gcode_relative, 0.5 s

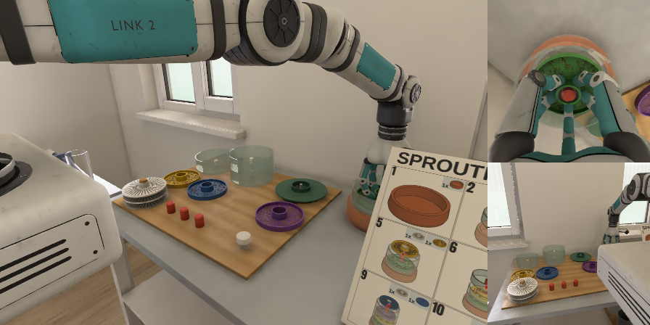R 786 -148 73, 1 1 -100, 0 100 1, 36, tips 0 -25 146, 23 -7 146, 15 21 147, -16 22 147, -25 -8 147. Base. Camera 81 -346 434, 67 64 -36, 67 -74 -6

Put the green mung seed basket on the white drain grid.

G91 G1 X0.3 Y-0.3 Z4.3 A0.0 B0.0 C0.0 S54.9
M100 (thumb) 0.0 -23.9 5.5
M100 (index) 23.1 -7.3 7.3
M100 (middle) 18.9 21.8 7.4
M100 (ring) -16.9 22.8 8.5
M100 (little) -27.8 -7.9 8.3
